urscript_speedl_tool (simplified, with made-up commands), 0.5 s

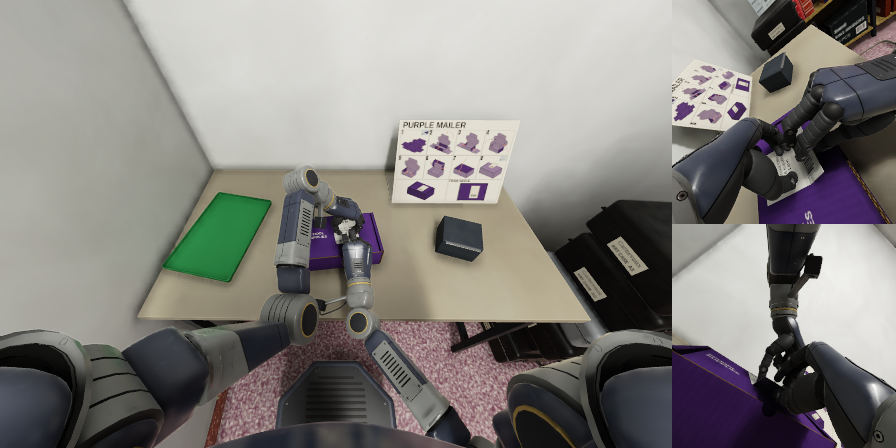R 35 556 372, -5 50 87, -3 -87 50, 8, tips 14 35 125, 24 57 125, 6 59 125, -10 43 56, -22 41 52. L 34 567 416, 1 100 1, -98 1 -18, 31, tips 15 -24 124, 24 -70 125, 6 -70 125, -10 -40 66, -22 -39 60. Base. Head 0 52. Camera 1459, 0 79 62, 100 0 0

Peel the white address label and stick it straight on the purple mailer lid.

right: speedl(in_tool([-0.002, 0.000, -0.036, 0.00, 0.00, 0.00]), a=5)
right: rq_move(240)
right: set_thumb([0.002, -0.002, -0.002])
right: set_index([0.000, 0.000, 0.000])
right: set_middle([0.002, -0.003, 0.000])
right: set_ring([0.000, -0.003, 0.009])
right: set_little([0.002, -0.003, 0.013])
left: speedl(in_tool([-0.001, 0.000, 0.000, 0.00, 0.00, 0.00]), a=5)
left: rq_move(203)
left: set_thumb([0.002, -0.020, -0.004])
left: set_index([-0.002, 0.011, -0.002])
left: set_middle([-0.002, 0.007, -0.003])
left: set_ring([0.000, 0.001, -0.006])
left: set_little([0.002, 0.000, -0.004])
set_base([0.000, 0.000, 0.000])
set_head([0.00, 0.00])
